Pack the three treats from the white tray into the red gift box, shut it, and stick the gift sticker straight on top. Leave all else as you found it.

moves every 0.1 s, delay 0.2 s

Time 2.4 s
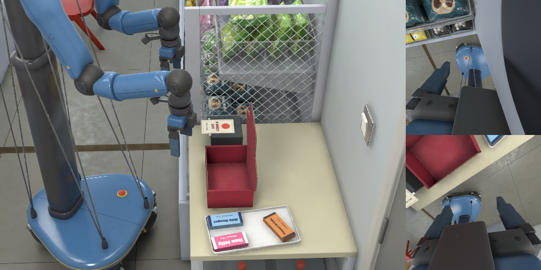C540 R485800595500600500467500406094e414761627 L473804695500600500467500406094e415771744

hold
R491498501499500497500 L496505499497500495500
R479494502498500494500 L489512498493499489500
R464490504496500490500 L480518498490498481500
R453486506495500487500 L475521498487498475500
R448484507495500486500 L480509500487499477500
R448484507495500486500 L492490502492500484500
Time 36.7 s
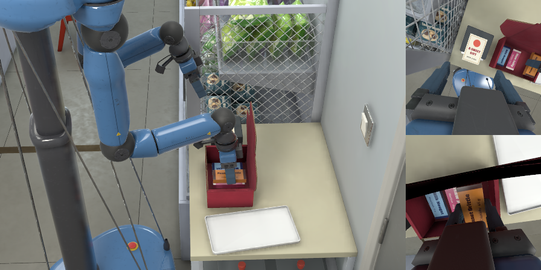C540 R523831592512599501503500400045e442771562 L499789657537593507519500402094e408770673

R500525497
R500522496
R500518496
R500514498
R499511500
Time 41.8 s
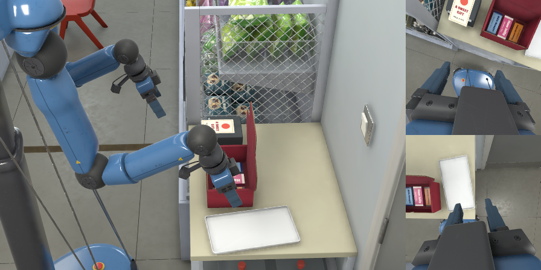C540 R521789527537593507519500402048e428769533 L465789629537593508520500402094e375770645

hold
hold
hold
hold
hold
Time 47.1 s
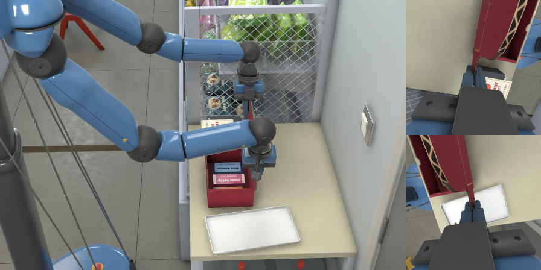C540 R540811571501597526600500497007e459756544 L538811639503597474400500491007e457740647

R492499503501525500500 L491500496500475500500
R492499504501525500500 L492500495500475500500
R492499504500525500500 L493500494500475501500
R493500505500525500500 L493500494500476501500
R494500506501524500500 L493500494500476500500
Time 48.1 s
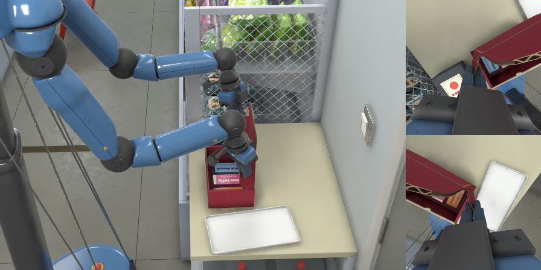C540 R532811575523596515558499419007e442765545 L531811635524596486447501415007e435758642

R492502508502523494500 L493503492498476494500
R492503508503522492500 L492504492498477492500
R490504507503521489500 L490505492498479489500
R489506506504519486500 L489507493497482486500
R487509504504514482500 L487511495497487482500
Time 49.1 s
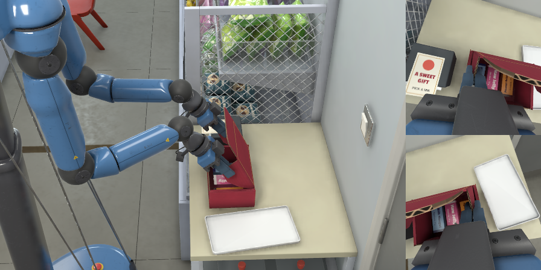C540 R521818581571570500498502400007e411771536 L520818629571570503507497400007e398770640

R494513499500499483500 L493514501501501483500
R496510500500499489500 L495511500501501489500
R498507500500500491500 L497508501501501492500
R498506500500500492500 L497507500500501493500
R498503500 L498504499
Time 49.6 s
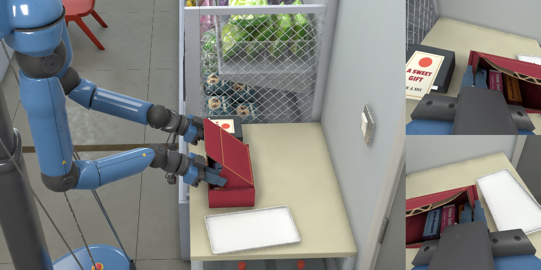C540 R518825581590544502501501400021e407771533 L516825629590543504505499400007e390771641

L498502498500500499500
hold
L500500500
hold
hold
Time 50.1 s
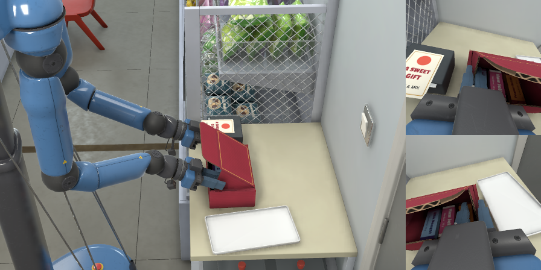C540 R517826581592539502501501400022e407771533 L516826629592539503504499400007e390771641

hold
hold
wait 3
R490495499500499500500
R480490496500497501478 L501501501
R478492489499494505500
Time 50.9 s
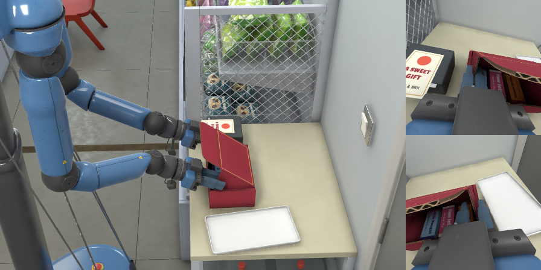C540 R515826581592539502502501400022e405770532 L516826629592539503504499400007e390771641

R482495483498491510500
R487497482498490512500
R494499484498491511500
R499501486497491511500
R501502487497491511500
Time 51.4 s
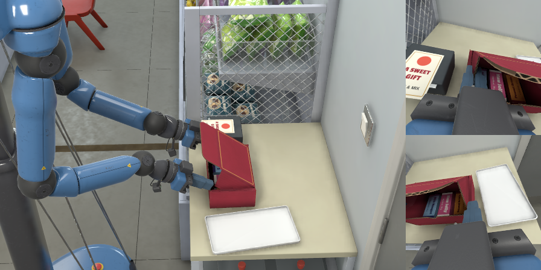C540 R507823572583554514517500401000e392768525 L516826629592539503504499400007e390771641

R501502487497490510500
R506500489496486509500
R511499492496483507500
R514498495495481506500
R521496500494476502500
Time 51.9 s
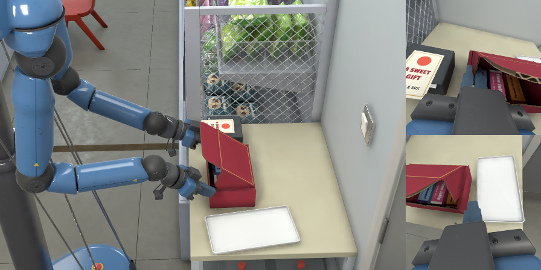C540 R509823566567569528539499408000e393769532 L516826629592539503504499400007e390771641

R530493506494471498500
R535493510494470496500
R536493513494469494500
R534495517494469494500
R533497523494470495500
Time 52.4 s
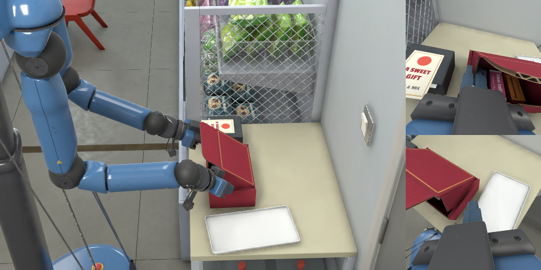C540 R525820569549571550580488441000e417770536 L516826629592539503504499400007e390771641

R530502533493471497500 L500500500
R527507542493473499500
R521511549493478500500
R515515551493483501500
R509517546495488502500
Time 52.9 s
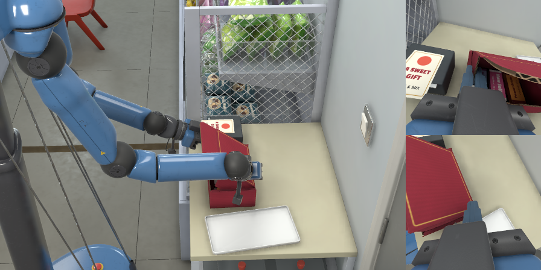C540 R541822589523576561597479490000e451761542 L516826629592539503504499400007e390771641

R506517537496492502500
R501517526498496501500
R499515517499498500500
R498514511
R498510508 L500500500499500500515
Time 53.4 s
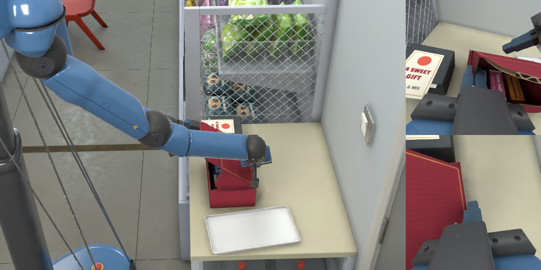C540 R544832607512580559598481506000e470746553 L516826629592539503504499400007e390771641

R498506504
hold
L500500500500500500500
hold
hold
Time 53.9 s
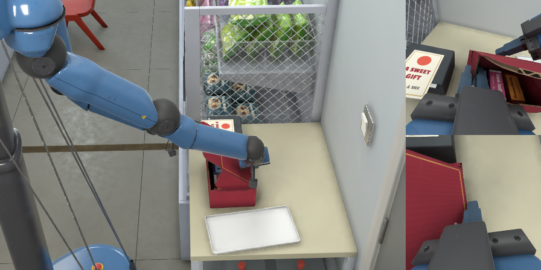C540 R544834610512580559598481506000e474741556 L516827629592539503504499400022e390771641

L499499500
L490496499
L478491497500499500528
L467486494500498503500
L460484491499498508500
L462488486499499515500
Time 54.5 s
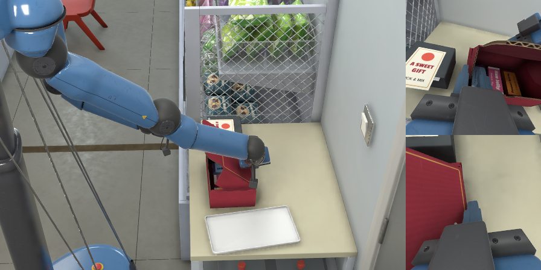C540 R544834610512580558598481506000e474741556 L507823628591541504505499400024e381770643

L468493481500500521500
L476496477499501526500
L485497473499501530500
L496496471499501532500
L506496470498500533500
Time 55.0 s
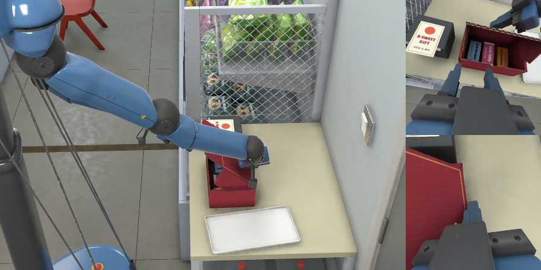C540 R544834610512580558598481506000e474741556 L491819617567574504506500400050e378770646

L511496472498500531500
L511495477499500526500
L508496485499500518500
L504497493499500509500
hold
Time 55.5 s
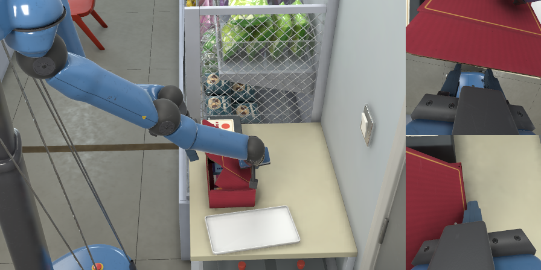C540 R544835610512580558598481506000e474741556 L495817603523597501505500400050e408768634

R499499501
hold
hold
L501500500
hold
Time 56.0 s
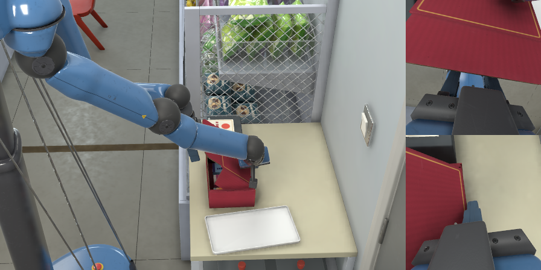C540 R544834610512580558598481506000e475741556 L495817603521598501506499400050e409768633

R500501500
L500499500
R500500500
hold
hold
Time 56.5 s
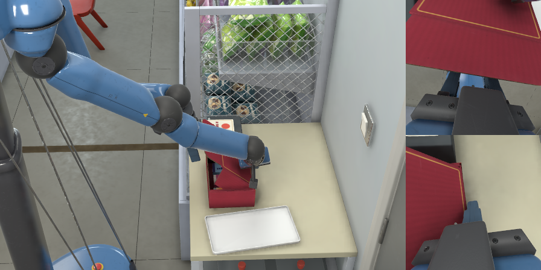C540 R544835610512580558598481506000e476739556 L495817603521598501506499400050e409768633

R500500501500501500500 L505501500501500501500
R499499501500502500500 L510503501501501502500
L511509502500501502500
L509515501500500502500
L500519500500500503500
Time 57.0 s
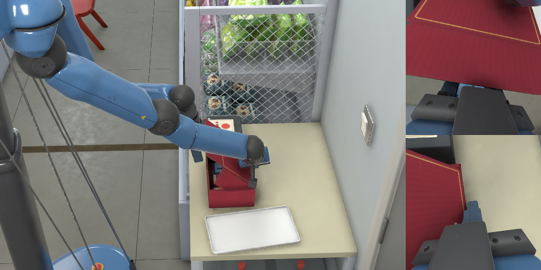C540 R544834610513581558598482504000e473743556 L498819603519598501505500400050e413767632

L493522500500500504500
L492526501500500506500
L495527501500500506500
L499526501500499506500
L504523501500499506500
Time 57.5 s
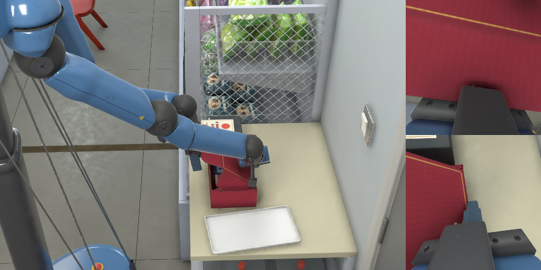C540 R544834610514580558598480504000e473742556 L495830603514599501504500400050e413767632

L508518501500499505500
L511515501500499505500
R496504500501500499500 L510513501500499508500
R498505500501500497500 L507510500499499510500
R498504500500500494500 L505510500499500508500
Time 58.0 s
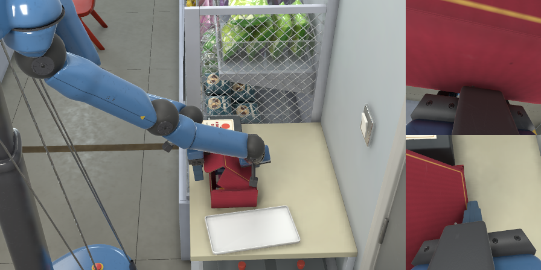C540 R544833610514580558598480504000e472743555 L498839604507600501504501400050e421764630

R498504500501500491500 L504512501
R497503501502500489500 L503512501
R498503501501500488500 L501511500500499501500
R498503501501500487500 L501509500500499500500
R498502501501500487500 L501506500500500498500
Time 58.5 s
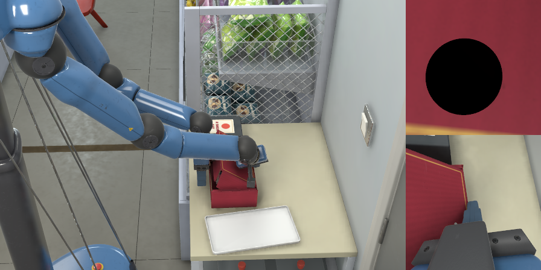C540 R545833610526577558594465504000e461753553 L499846604500600501504501400050e428761628

R498503501502500488500 L501504500500500497500
R498503500502500488500 L500503500500500496500
R498503500502501486500 L499502500500500495500
R498502500502501485500 L498502500500500494500
R498501500502500485500 L493502499
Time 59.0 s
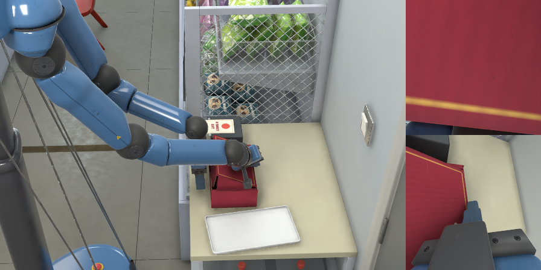C540 R545832610542569559583445504000e451760551 L499848604507600501504500400050e424763629

R498501501502500486500 L490500499
R498501500501500486500 L490500500
R498500500501500487500 L491500500
R499500500501500488500 L492500500
R499500500501500489500 L494500500
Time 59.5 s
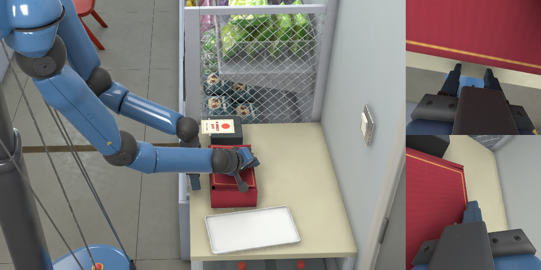C540 R545832610558554560567425503000e444763549 L494849603510599501504500400050e417766630

R499500500501500490500 L495500500
R499500500501501492500 L495501500
hold
hold
R498502500501500499500
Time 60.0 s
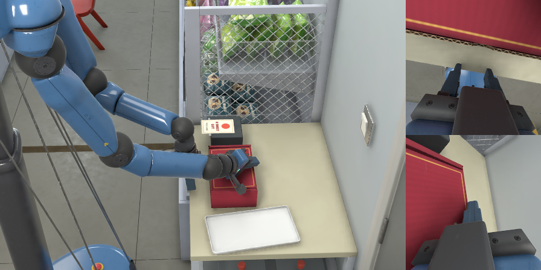C540 R545831610566545560555417503000e443764549 L491849603510599501504501400050e414766631

L501500500
hold
R498499500 L501499501501500499474
R498494500502500502500 L500496507506504497500
R498488500502501506530 L499493512511508495500
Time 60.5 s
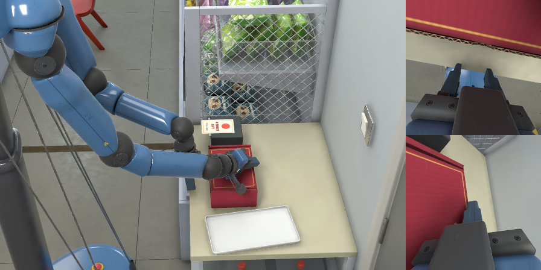C540 R545831610566546560555417503000e443764549 L491848603511599502504501400050e414767631

R498485499502505508500 L497490515513509494500
R498488498503510510500 L496488516514509493500
R498491498503512510500 L496489516514509493500
R498492497503514510500 L498489517514510493500
R499494497503516512500 L498489519516512492500
